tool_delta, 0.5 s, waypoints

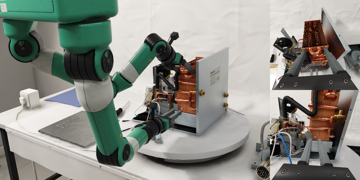R 141 510 1257, 61 0 79, 79 0 -61, 21. L 180 332 1273, 50 58 64, 79 0 -61, 65. Base. Camera 689, -2 30 95, 100 6 0

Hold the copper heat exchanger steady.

R501499502500500500500 L503499502500500500500 B500500500
